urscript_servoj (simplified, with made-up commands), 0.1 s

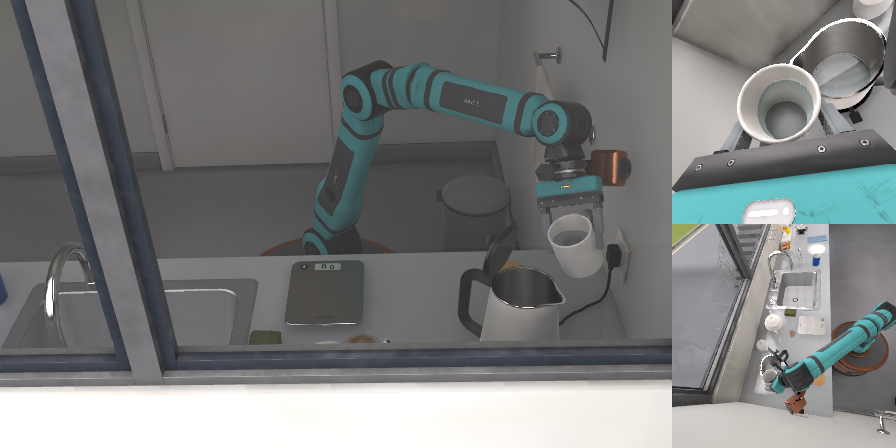R joints 3 15 67 -23 66 -111, 912 -125 277, 48 -38 -79, -85 -43 -31, 77. Camera 1559 -1226 1216, -63 52 -58, 67 74 -6
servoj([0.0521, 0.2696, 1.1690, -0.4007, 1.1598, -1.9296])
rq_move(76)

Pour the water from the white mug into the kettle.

servoj([0.0692, 0.2740, 1.1683, -0.3760, 1.1451, -1.9403])
rq_move(99)
